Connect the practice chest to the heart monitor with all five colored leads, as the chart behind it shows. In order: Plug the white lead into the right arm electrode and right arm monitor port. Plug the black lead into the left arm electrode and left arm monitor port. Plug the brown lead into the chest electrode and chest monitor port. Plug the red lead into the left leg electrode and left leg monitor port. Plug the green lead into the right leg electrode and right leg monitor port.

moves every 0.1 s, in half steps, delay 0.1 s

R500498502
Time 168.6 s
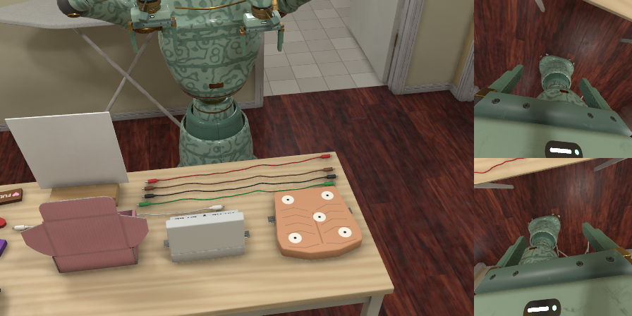C543 R433691584499600500402499480110e370661607 L517709606500600500402501481110e580658640

R500492502 L500492502e497488505
R499478504e500472512 L499478504e492462519
R499460506498500500500e500452520 L499460506498500500500e489442526
R499450506e502444523 L499450506e487436526
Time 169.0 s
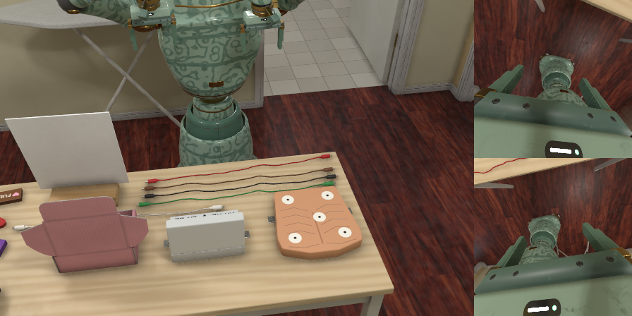C543 R433686584500600499402499480110e370655609 L517704606501600500402501481110e578651643

R499448504e504444519 L500448502e487440522
R500454498e505446517 L500452498e488444518
R501464496e504452513 L500462498e489450514
R500480498e501466506 L500480498e493462507
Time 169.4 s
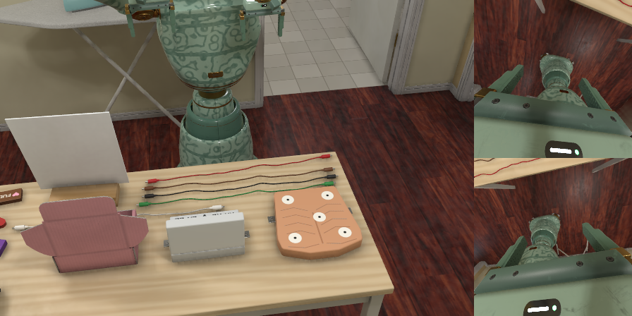C543 R433676585500600499402499480110e371644613 L517694606501600500402501481110e576639648

R500494498 Le496484501
hold
hold
R500496500500500500500 L500496500500500500500
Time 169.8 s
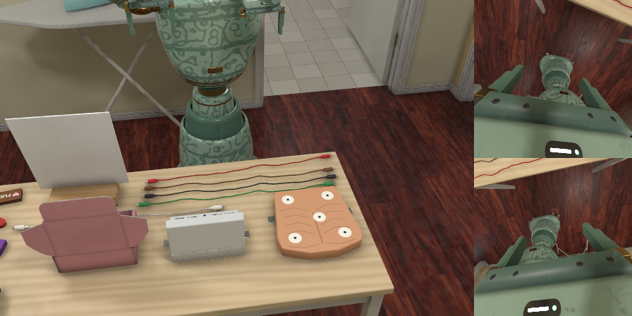C543 R433675584500600499402499480110e371642613 L517693606501600500402501481110e575637648

hold
hold
B502500499
B504500497
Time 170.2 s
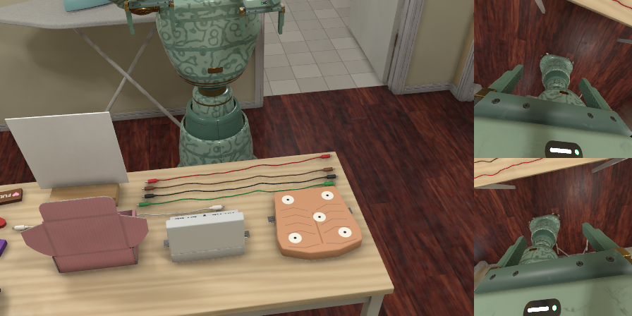C543 R433675584500600499402499480110e371642613 L517693606501600500402501481110e575637647

B506500495
B508500494
B510500493
B512500491
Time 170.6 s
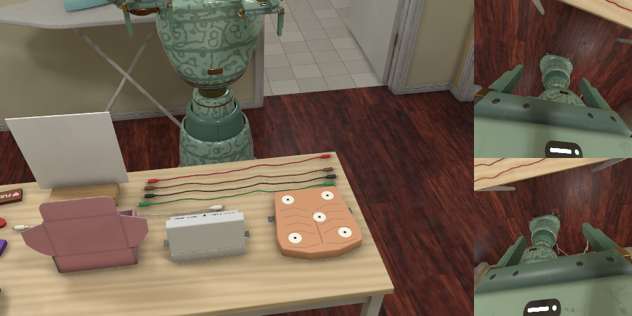C543 R432675581500600499402499482110e370642611 L516693601501600500402501483110e575637642

B515501490
B517501489
B518500488
B519500486
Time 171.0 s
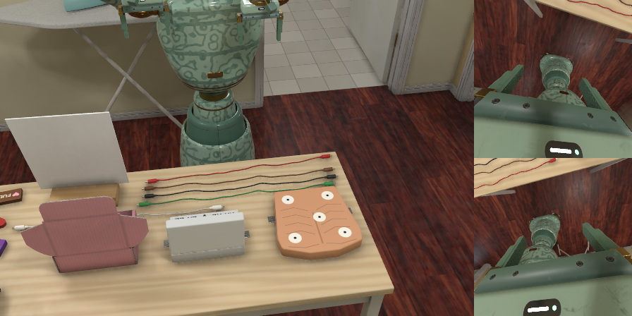C543 R430675575499600499401499485110e369642608 L514693593501600500401501486110e575637632

B520500485
B522500484
B524500483
R500500500 L500500500 B525501483
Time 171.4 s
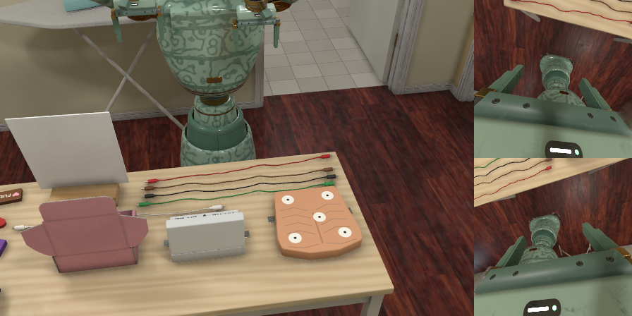C543 R425675568499600499400499490110e366642603 L511693581501600500400501491110e573637617

B525501482
B526500481
B527500481
B527500481
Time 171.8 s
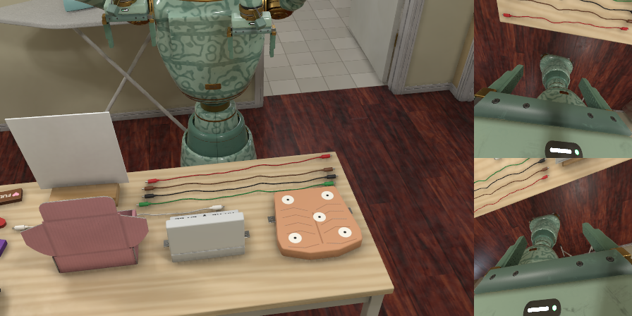C543 R420675559499600499400499496110e364642598 L506693568501600500400501496110e571637600

B527500481
B527500481
B527501481
B527501481
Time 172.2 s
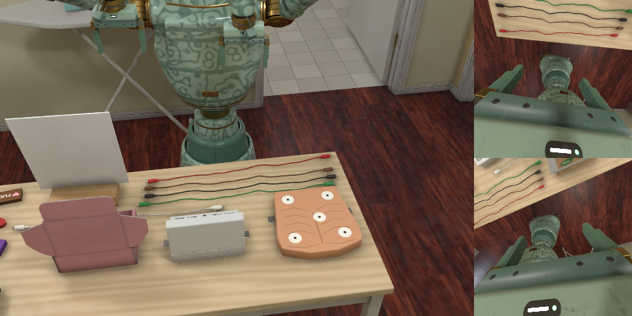C543 R415675551499600499400499502110e360642592 L501693554501600500400501502110e567637582

B527500481
B526500481
B525500482
B524500483
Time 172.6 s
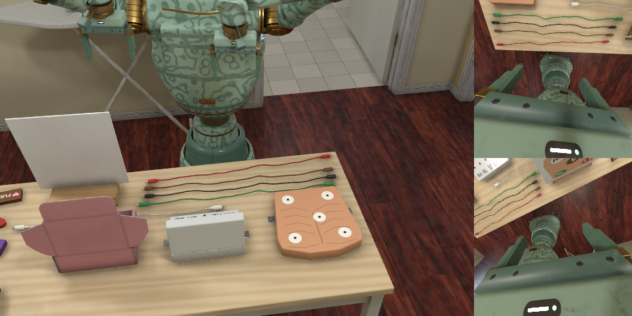C543 R408675542499600500400499507110e357642587 L495693541501600500400501508110e563637565

B523500484
B521501485
B520501486
B519500487
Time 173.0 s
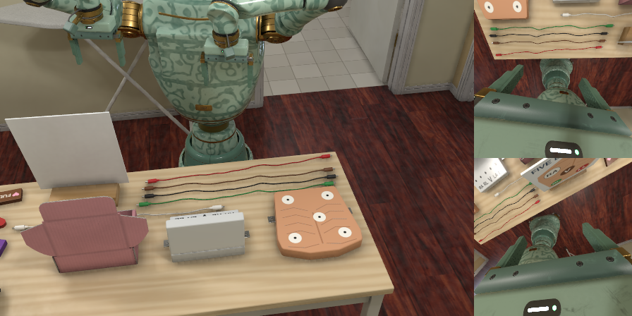C543 R403675536499600500401499512110e354642583 L490693530501600500401501513110e558637552

B517500488
B515500489
B513500490
B511500492
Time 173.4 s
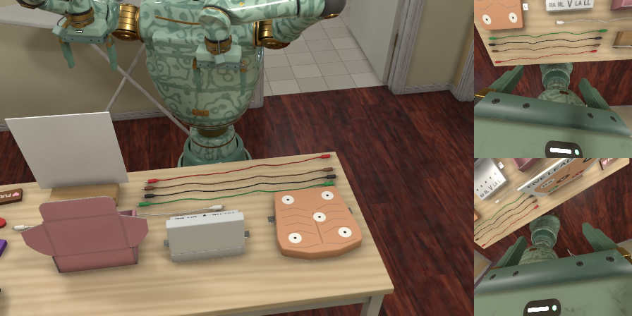C543 R399675531499600500401499515110e351642580 L485693523501600500401501516110e555637542

B509500494
B508500495
B505501496
B503501498
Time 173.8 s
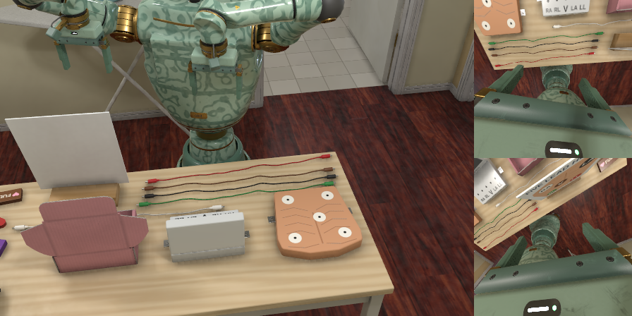C543 R397675529499600500401499517110e350642579 L483693519501600500402501518110e553637537

hold
hold
hold
L500512498504506497460
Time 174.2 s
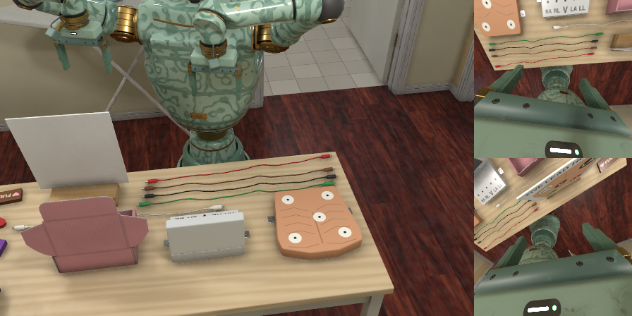C543 R397675529499600500401499517110e350642579 L483693519501600500402501518109e553637537

L501528494507516493460
L500550490512526486470
L498568486517536481500
L497580482521542480500
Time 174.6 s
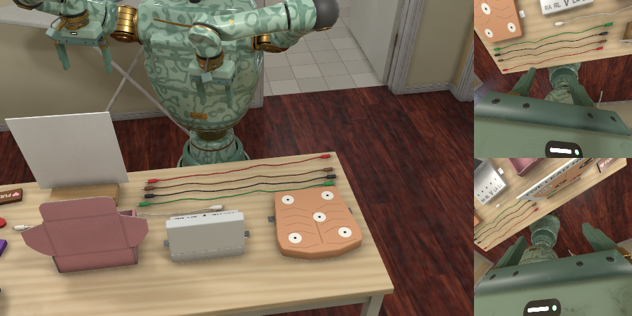C543 R397675529499600500401499517110e350642579 L483703517511599508407508536066e547642530

L499582480521544478500
L499584482521544478500
L499584482521544478500
L499584482521544478500
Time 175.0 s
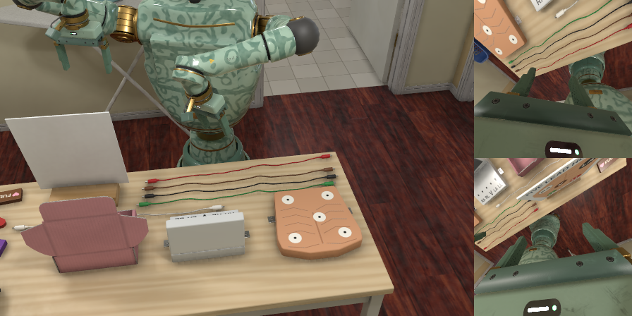C543 R397675529499600500401499517110e350642579 L483722513532593517426513567066e533654521

L499584480521544478500
L497586480521546478500
L497586480519546478500
L498582476519544478500e437582491
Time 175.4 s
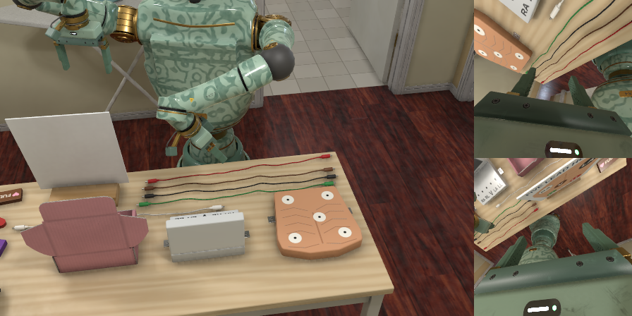C543 R397675529499600500401499517110e350642579 L482741508553583518456510589066e518669516

L497578470519542478500
L493572463517538483500
L492562457512530486500
L494546465506520491500
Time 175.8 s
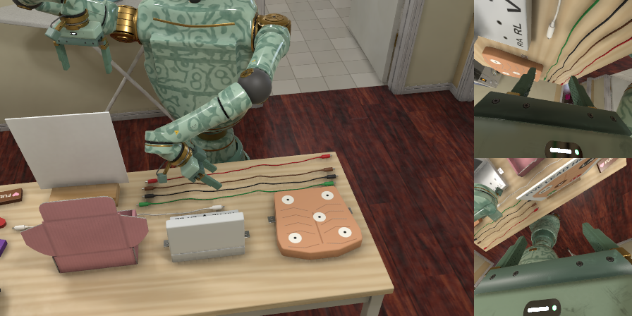C543 R397675529499600500401499517110e350642579 L481757500568572511483501598066e505686517

L496528474502510498500
L498512486500504500500
hold
L500500500498500500500
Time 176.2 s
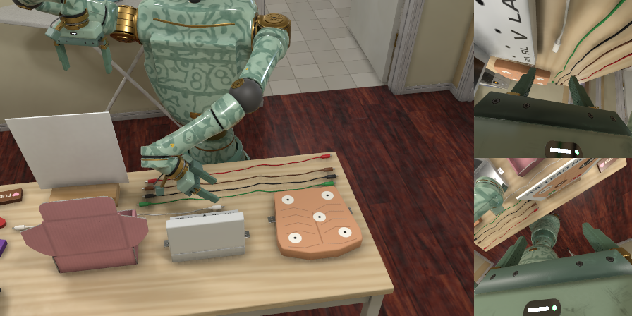C543 R397675529499600500401499517110e350642579 L480761497570570509488499599066e502691518

hold
L502500500498500500460
L502512500500500500460
L502526500500500500474
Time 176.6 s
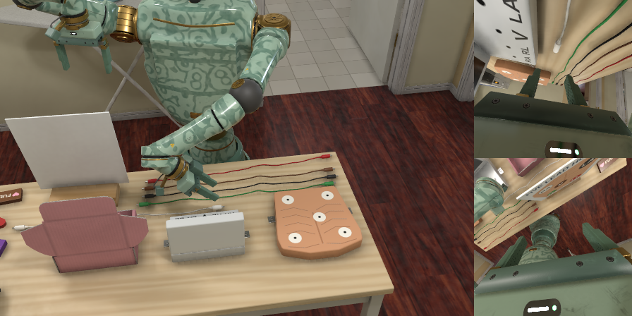C543 R397675529499600500401499517110e350642579 L481762497570571509488500599026e502692518

L502544498498502500500
L502558498
L502556498
L502544500
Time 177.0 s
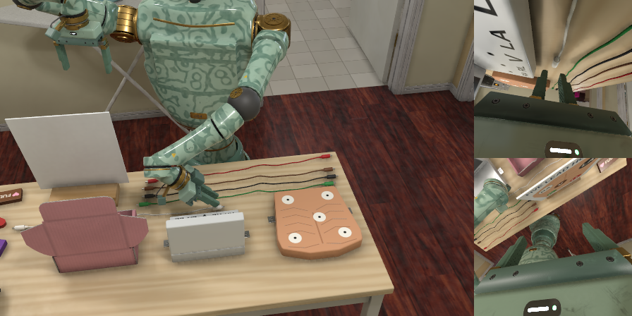C543 R397675529499600500401499517110e350642579 L481773496571570508488500599022e500702520

L500528500
L500514500
L500506500
hold
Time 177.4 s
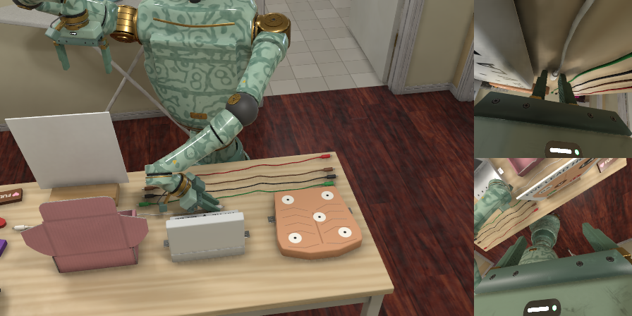C543 R397675529499600500401499517110e350642579 L481777496570571508488500599023e499705521

hold
hold
L500500502500500502478
hold
hold
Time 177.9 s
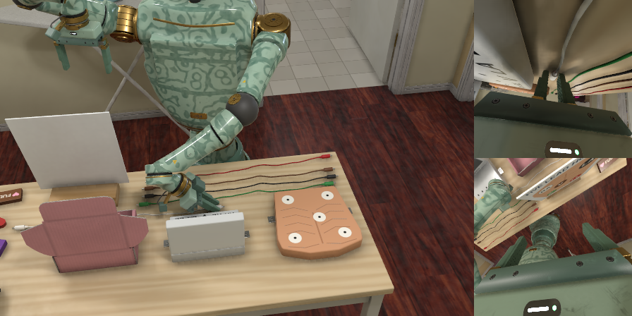C543 R397675529499600500401499517110e350642579 L481777496570571508489500599011e500705521

hold
L502496500
L502488500
L510474498
L522460496
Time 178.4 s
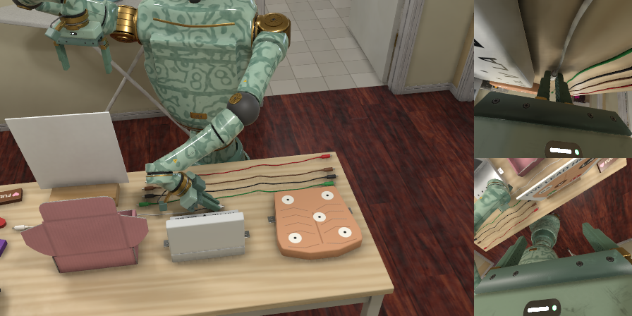C543 R397675529499600500401499517110e350642579 L482775496570571508489500599011e501702520

L539454493
L559452490500500498500
L571460488e574468483
L575470487
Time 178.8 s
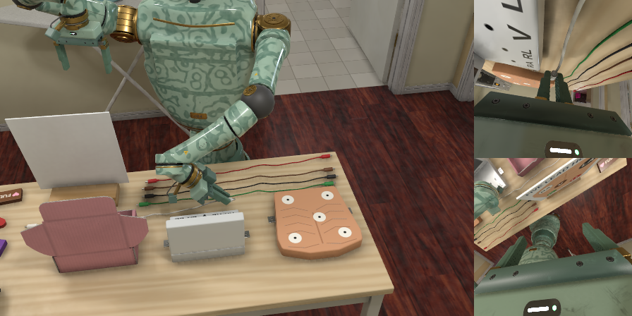C543 R397675529499600500401500517110e350642579 L493765494570571507489501599011e514694515

L565482489
L547488492500500500500
L528494495
L512498498
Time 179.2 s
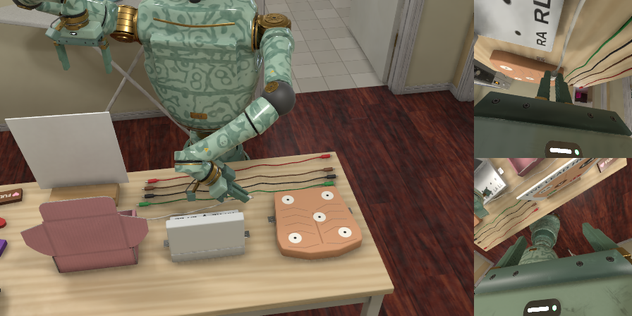C543 R397675529499600500401499517110e350642579 L504762492570571507489501599011e525691514

hold
hold
hold
B499502501
B497508502
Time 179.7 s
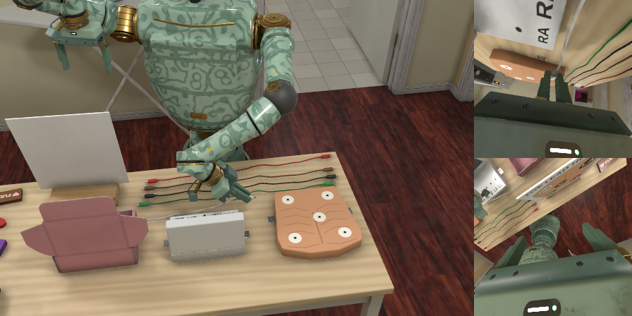C543 R397675529499600500401500517110e350642579 L505763492570571507489501599011e525691515

B493517505
B489525507
B485533510
B483539512
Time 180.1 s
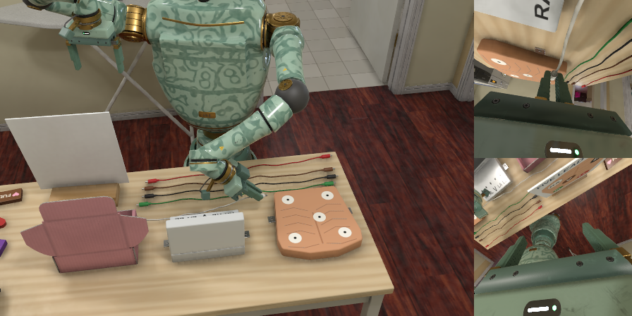C543 R410675530500600500401500515110e362642579 L518763495570571509487501599011e538691518

B481543513
B480545513
B479546513
B479546514
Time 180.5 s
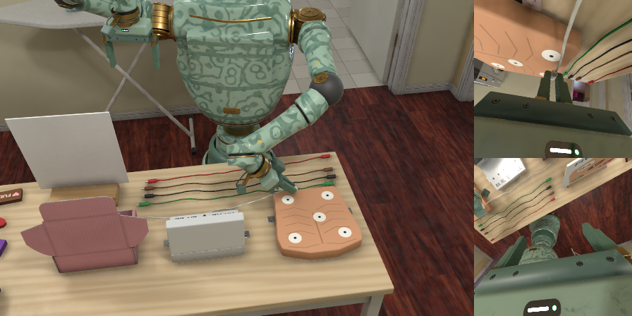C543 R435675533499600500401499511110e384642580 L544763502569571512483501599011e563691526

B481543513
B483539512
B485533510
B489526508
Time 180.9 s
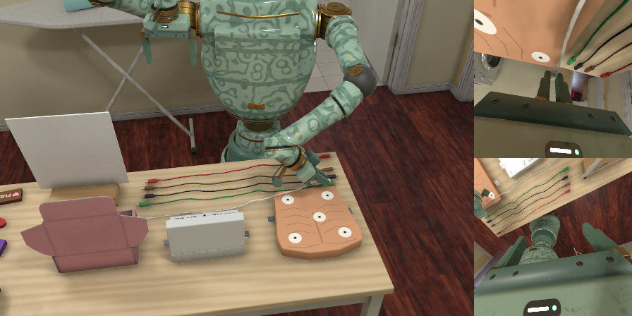C543 R457675537499600500400499507110e404642581 L567763510569571514479501598011e585691535

B492518505
B496509502
hold
L496498500
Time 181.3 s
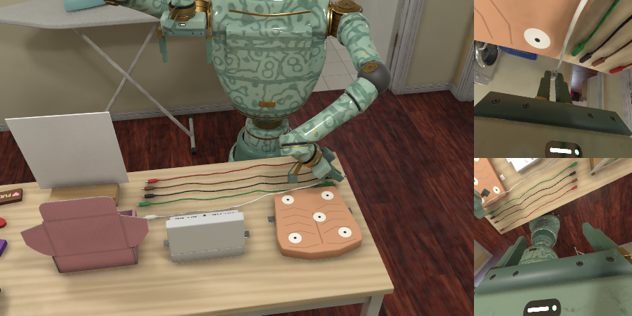C543 R463675538499600499400499506110e410642582 L573763512569571515478501598011e591691537

hold
hold
hold
hold
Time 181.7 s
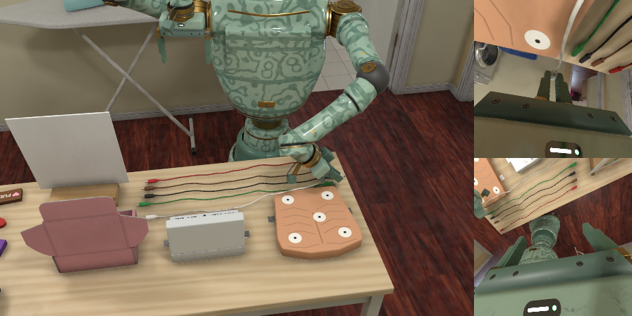C543 R462675538499600500400499506110e410642582 L573762512569571515478501598011e591691537

R500504498500502498495
R505522488503506484500
R512542473508514467500
R519560457511526451500
